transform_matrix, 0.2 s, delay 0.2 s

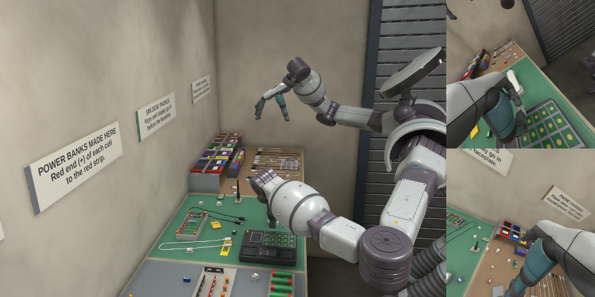R 691 -102 380, 0 0 -100, 100 0 0, 119, tips 21 -14 152, 30 130 154, 6 130 155. L 555 322 66, 0 0 -100, -25 97 0, 5, tips 24 -38 133, 27 -72 136, 9 -55 79. Base. Camera 196 1487 773, 41 -86 -31, -91 -42 -4
right matrix: 0.000 1.000 0.000 0.691 1.000 0.000 -0.001 -0.102 -0.001 0.000 -1.000 0.380; gripper: 0.119; thumb: 0.021 -0.014 0.152; index: 0.030 0.130 0.154; middle: 0.006 0.130 0.155
left matrix: -0.969 -0.248 0.005 0.555 -0.248 0.969 0.003 0.322 -0.006 0.002 -1.000 0.066; gripper: 0.005; thumb: 0.024 -0.038 0.133; index: 0.027 -0.072 0.136; middle: 0.009 -0.055 0.079
base: 0.000 0.000 0.000

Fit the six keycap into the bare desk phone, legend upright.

right matrix: 0.000 1.000 0.000 0.692 1.000 0.000 -0.003 -0.102 -0.003 0.000 -1.000 0.380
left matrix: -0.969 -0.247 -0.006 0.532 -0.247 0.969 0.001 0.335 0.006 0.002 -1.000 0.059; gripper: 0.000; thumb: 0.025 -0.043 0.132; index: 0.028 -0.068 0.134
